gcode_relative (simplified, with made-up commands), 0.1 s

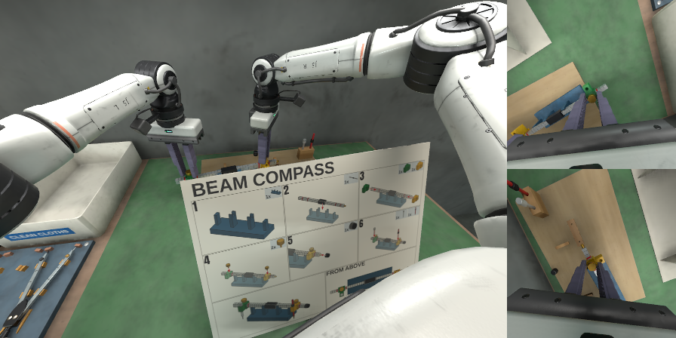R 553 -258 103, 0 0 -100, -72 69 0, 26. L 580 -18 104, 0 0 -100, 53 85 0, 26. Base. Head -25 42. Camera 146 -35 462, 68 -31 -67, -42 -91 0

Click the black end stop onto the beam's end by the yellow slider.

T1 G91 G1 X0.0 Y0.0 Z10.9 A0.0 B0.0 C0.4 S39.4
T2 G91 G1 X-0.4 Y1.4 Z10.0 A-0.5 B0.2 C0.9 S29.3
